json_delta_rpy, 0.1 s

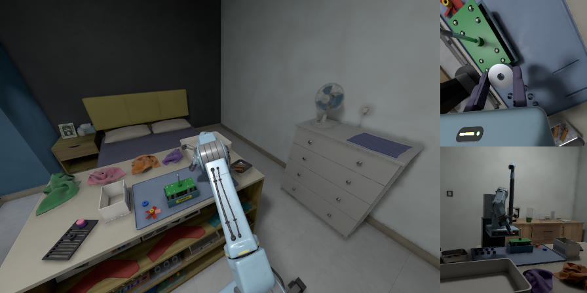R 731 -91 173, 19 46 -87, 92 -38 0, 39. Base. Camera 18 138 729, 74 -44 -50, -51 -86 0

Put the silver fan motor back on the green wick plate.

{"arm": {"position": {"x": -3.4, "y": 14.6, "z": 13.1}, "rotation": {"roll": 0.0, "pitch": 0.1, "yaw": 3.5}, "grip": 0.41}}
